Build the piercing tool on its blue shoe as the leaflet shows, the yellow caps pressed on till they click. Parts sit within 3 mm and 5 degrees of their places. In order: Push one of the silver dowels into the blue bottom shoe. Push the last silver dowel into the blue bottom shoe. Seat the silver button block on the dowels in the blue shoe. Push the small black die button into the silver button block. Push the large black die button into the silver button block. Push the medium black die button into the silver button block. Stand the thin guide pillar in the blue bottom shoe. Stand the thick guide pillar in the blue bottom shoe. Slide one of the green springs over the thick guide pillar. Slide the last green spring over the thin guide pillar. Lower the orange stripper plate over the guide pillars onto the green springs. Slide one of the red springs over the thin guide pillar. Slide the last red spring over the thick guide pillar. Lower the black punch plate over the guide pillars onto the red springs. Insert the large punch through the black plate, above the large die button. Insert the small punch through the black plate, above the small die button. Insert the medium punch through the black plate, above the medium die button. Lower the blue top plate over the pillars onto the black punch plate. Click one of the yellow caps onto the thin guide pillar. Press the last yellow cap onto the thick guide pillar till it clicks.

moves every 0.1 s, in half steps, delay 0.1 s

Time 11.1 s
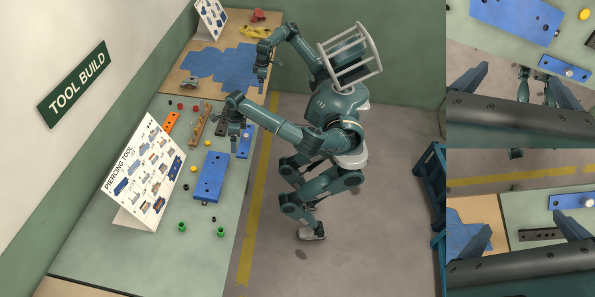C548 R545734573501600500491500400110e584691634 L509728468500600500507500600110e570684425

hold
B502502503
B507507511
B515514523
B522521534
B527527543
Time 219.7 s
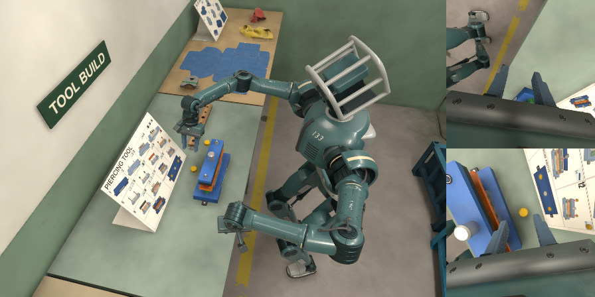C548 R460747472492597476406501535045e518700536 L507749376498597526400500494042e579689337

R500602500e500542507
R500588500e501536503
R500564500e502532501
R500538500e502516501
R500516500e502508501
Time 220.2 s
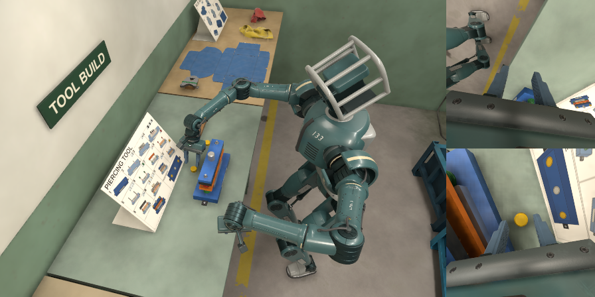C548 R460770472491597476406500535045e518711537 L507749376499597526400500494042e579689337

Re500504500
R500500500
hold
R501500498
R503506499
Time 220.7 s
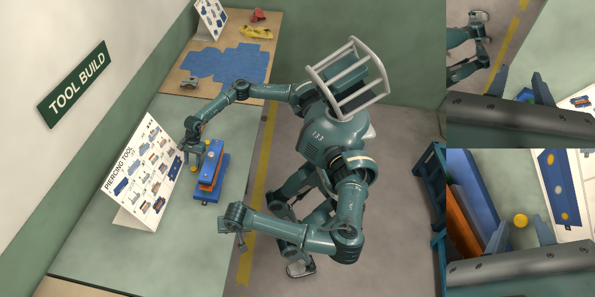C548 R460771472491597476406500535045e518712537 L507749376499597526400500494042e579689337

R503514499
R500524500
R501530498
R501528498
R500522500
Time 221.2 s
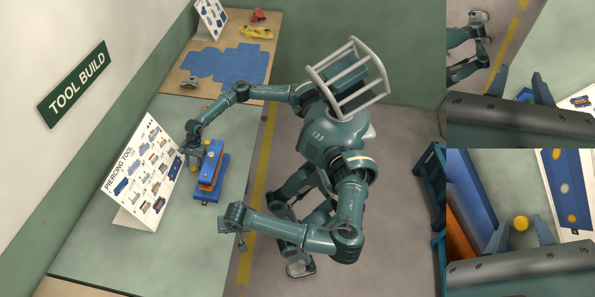C548 R461777472492597476406500535045e518715537 L507749376499597526400500494042e579689337

R500514500
R500510500
hold
hold
R500500500500500500460
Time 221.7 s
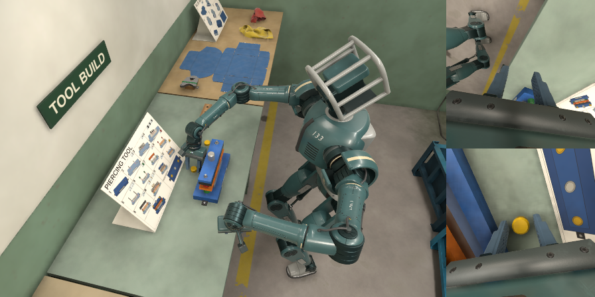C548 R461780472491597476406500535045e518717537 L507749376499597526400500494042e579689337

R500500500500500500460
R500500500500500500460
R500500500500500500466
hold
hold
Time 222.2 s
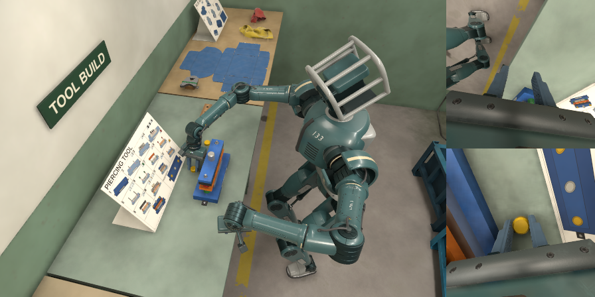C548 R461780472491597476406500535028e518717537 L507749376499597526400500494042e579689337

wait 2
R502488501
R500470500
R500444500
R500422500
R500406496
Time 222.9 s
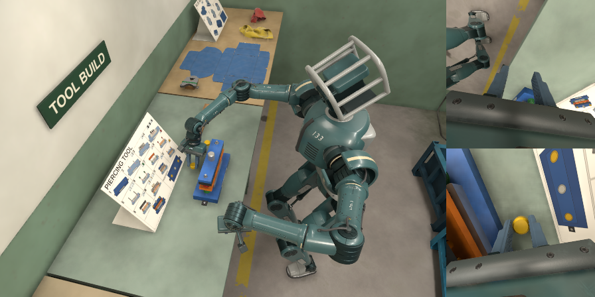C548 R461771472491597476406500535028e518713537 L507749376499597526400500494042e579689337

R506398487
R517404470500498500500
R527416451
R537436431501496498500
R544452416
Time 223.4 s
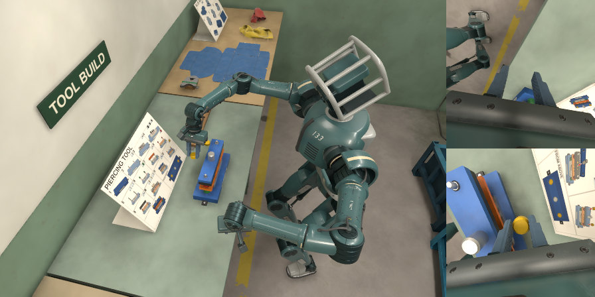C548 R465746464491597476406500534028e518702534 L507749376499597526400500494042e579689337

R547464411500496500500
R547470411
R542482420
R536496433498498499500
R521512459
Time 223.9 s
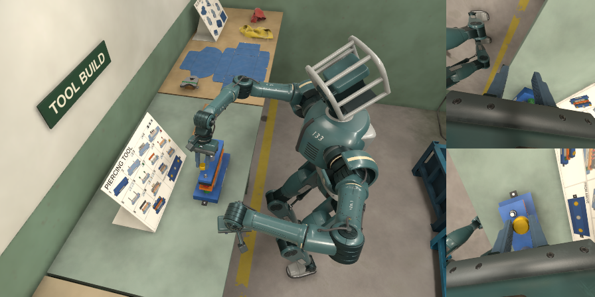C548 R476738441492597476405500531028e517696519 L507749376499597526400500494042e579689337

R508522484e500502493
R501516498
hold
hold
hold
R498506499502500501500
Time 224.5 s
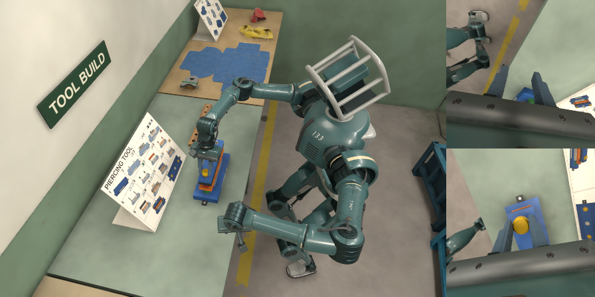C548 R478741437493597475405501531028e517696516 L507749376499597526400500494042e578689337

R498510499
R498514499
R498514499
R500514500499500502500
R500514500
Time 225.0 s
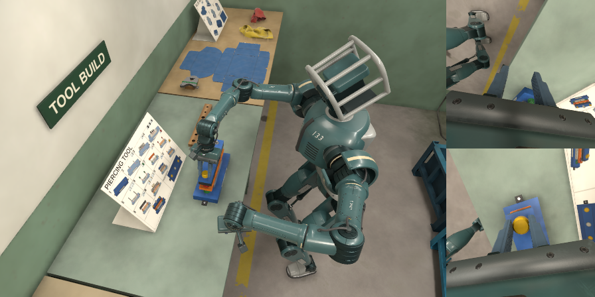C548 R478744437492597476405500531028e517697515 L507749376499597526400500494042e579689337

R498518499500500500500
R498516499
R498520499
R497526501503500499500
R497530501504500498500
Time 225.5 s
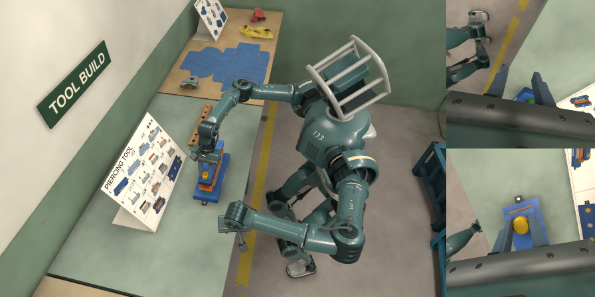C548 R478746437491597475405499531028e517698516 L507749376498597526400500494042e578689337

R497534501
R497534501
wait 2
R498518499501500498500
R500502500500500500500
R500498500
R500496500
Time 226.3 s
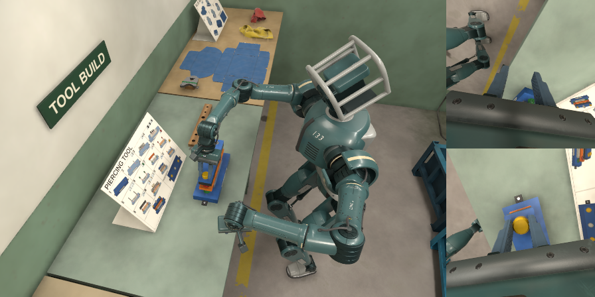C548 R478746437492597476405500531028e517698516 L507749376499597526400500494042e579689337

hold
hold
R500498500500500500512
hold
R500488500
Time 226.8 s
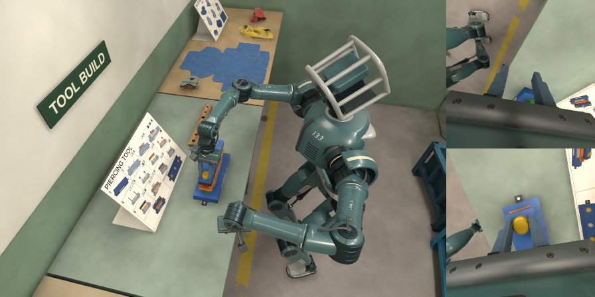C548 R478746437492597476405500531033e517698516 L507749376499597526400500494042e579689337

R500476500500500500505
R500452504
R494438513500504500500
R479466544500512500500
R464508575500520500500
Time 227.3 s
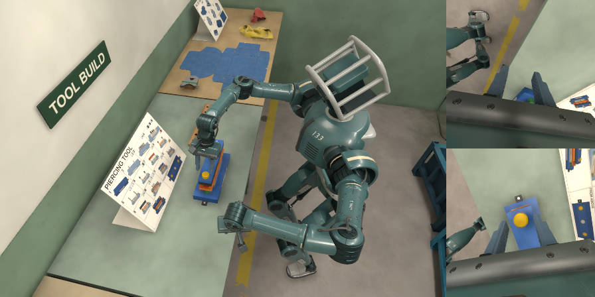C548 R477736439491597476405499532045e517694517 L507749376499597526400500494042e578689337

R456530588500524500500
R456534588500524500500
R460536589500524500500
R464536591501526498500
R472538593501526498500
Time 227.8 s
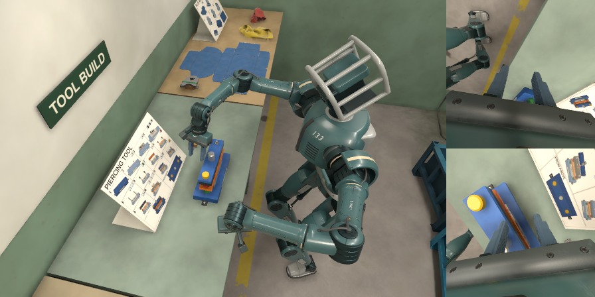C548 R467742461486597478414500551045e518697533 L507749376499597526400500494042e579689337

R482540595500526500500
R497538595500526500500
R508538595500526500500
R518540594500524500500
R526540593500524500500e542508576
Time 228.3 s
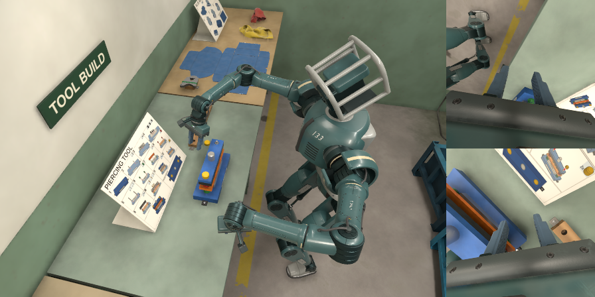C548 R464753487482597482429500571045e524702553 L507749376499597526400500494042e579689337

R532538591500524500500
R534538588500524500500
R530546576501520498500
R523548557501516498500
R513542532
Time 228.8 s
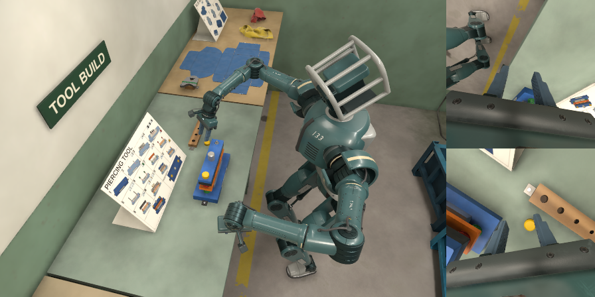C548 R473764511478597486447500585045e536706572 L507749376499597526400500494042e579689337

R504532512
R501516503500500500500
hold
hold
hold
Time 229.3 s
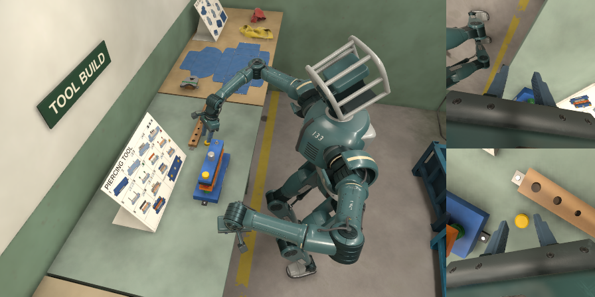C548 R475771515478597487450500587045e539708575 L507749376498597526400500494042e579689337

R500506500
R500514500
R500524500
R500532500
R500530500
R500522500
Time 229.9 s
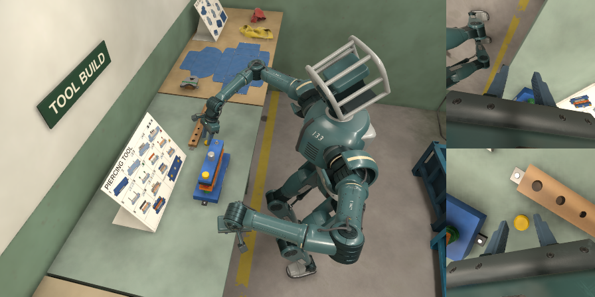C548 R475776515478597487450500587045e539710574 L507749376499597526400500494042e579689337

R500514500
R500510500
hold
hold
R501500498500500500460
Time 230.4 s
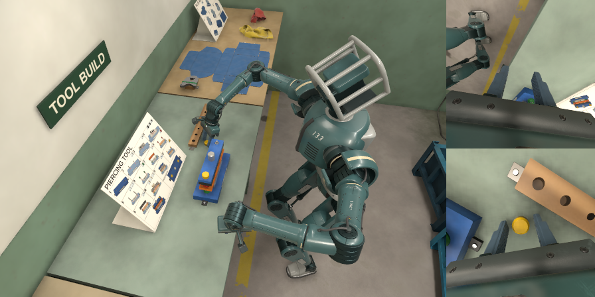C548 R475780516478597487450500587045e538712574 L507749376499597526400500494042e579689337

R501500498500500500460
R500500500500500500460
R500500500500500500467
hold
hold
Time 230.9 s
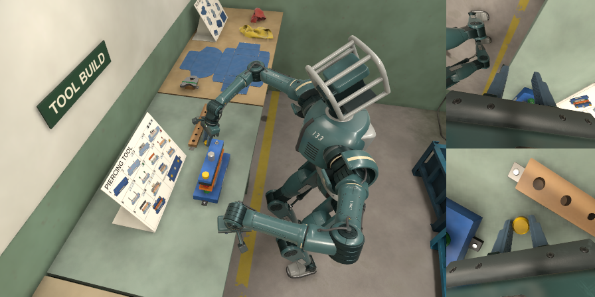C548 R475780515478597487450500587028e538712574 L507749376499597526400500494042e579689337

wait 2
R500488500
R500474500
R500450500
R500432500
R498414499e503466502
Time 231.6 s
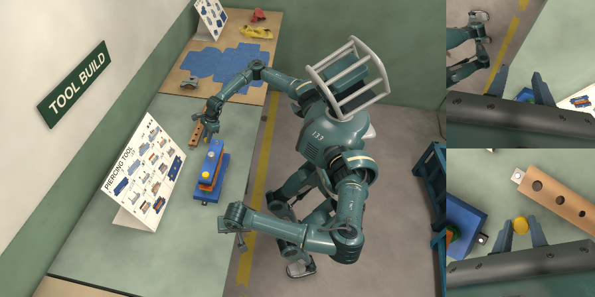C548 R475772515478597487450500587028e539710575 L507749376499597526400500494042e579689337

R502404494e501458498
R510406480500502500500
R519414462
R528428442501504498500
R533444429
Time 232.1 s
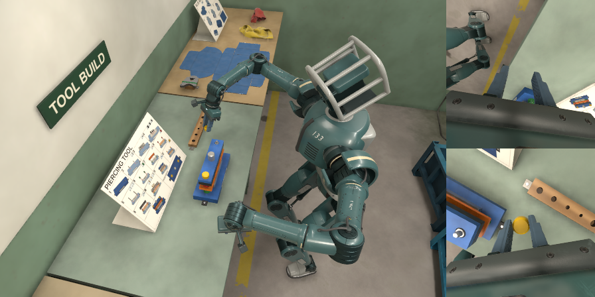C548 R478748509478597487451500587028e538700573 L507749376499597526400500494042e579689337

R539456420500504500500
R540464419
R536480425500504500500
R530500438
R516514463
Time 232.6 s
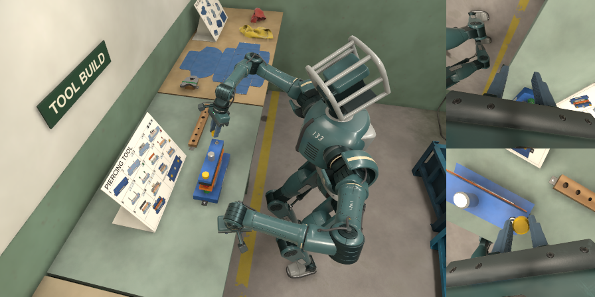C548 R487739489477597489455500589028e531694563 L507749376499597526400500494042e579689337

R506520487
R501516498
hold
hold
hold
R499504502
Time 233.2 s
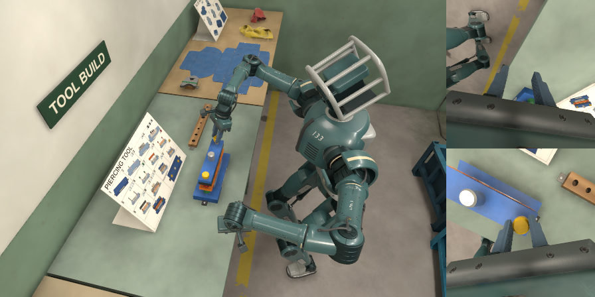C548 R489742485477597489455500589028e529695560 L507749376499597526400500494042e579689337

R499510502
R498514499499500502500
R498514499
R500512500e500500500
R500512500e500500500
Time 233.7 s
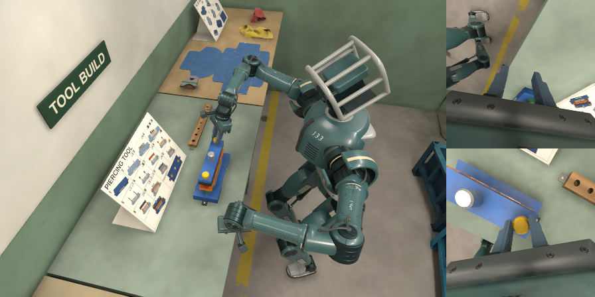C548 R489744486477597488455500589028e529696561 L507749376499597526400500494042e579689337

R500514500e500502500
R499516502501500498500
R501518503
R501524503
R500530504502500497500
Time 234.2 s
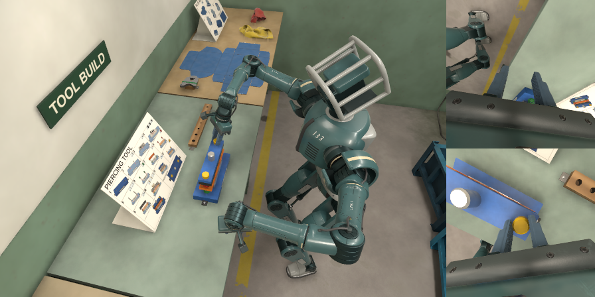C548 R489746486477596488455500589028e529696561 L507749376498597526400500494042e579689337

R500532504
hold
hold
R499516502501500498500
R500502500500500500500
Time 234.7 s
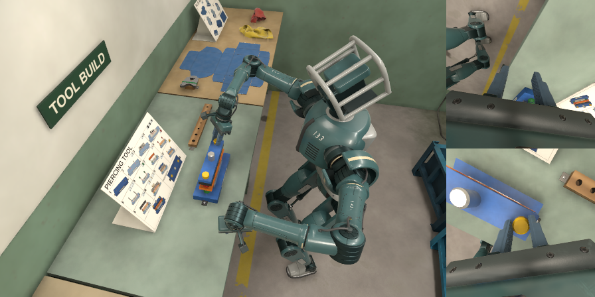C548 R489747486476596488455500589028e529696561 L507749376498597526400500494042e579689337

R498498499
R498494499
hold
hold
hold
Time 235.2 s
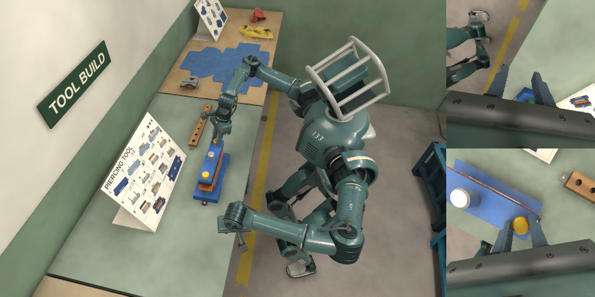C548 R489746486477596488455500589028e529696561 L507749376499597526400500494042e579689337

R500498500500500500512
hold
R500488500
R501476503500500500511
R499468521
R497468546
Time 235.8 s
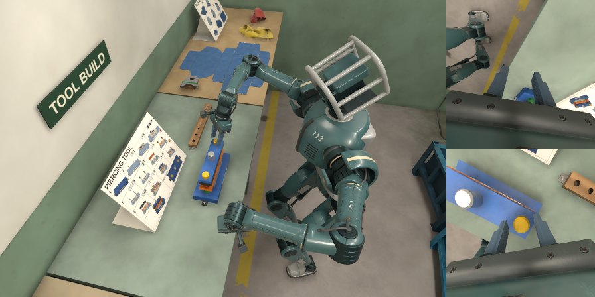C548 R489743486477596488455500589049e529695561 L507749376499597526400500494042e579689337

R494484577
R490504598
R492514606501500498500e555516563
R492518606
R493524593
